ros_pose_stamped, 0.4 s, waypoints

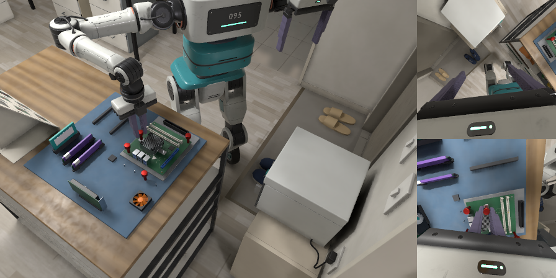R 336 -413 84, 0 0 -100, -28 96 0, 18. L 346 136 327, 0 0 -100, 0 -100 0, 128. Base. Camera 1029 -497 903, -56 28 -78, 38 92 6
right_pose: {position: {x: 0.3364, y: -0.4131, z: 0.0843}, orientation: {x: -0.141, y: 0.990, z: 0.002, w: 0.001}}
right_gripper: {position: 0.0182}
left_pose: {position: {x: 0.3464, y: 0.1361, z: 0.3268}, orientation: {x: 1.000, y: 0.000, z: 0.000, w: 0.000}}
left_gripper: {position: 0.1280}
base: {forward: 0.0000, left: 0.0000, turn_left: 0.000}

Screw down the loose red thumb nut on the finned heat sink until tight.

right_pose: {position: {x: 0.3366, y: -0.4131, z: 0.0843}, orientation: {x: 0.179, y: 0.984, z: 0.001, w: 0.002}}
right_gripper: {position: 0.0004}
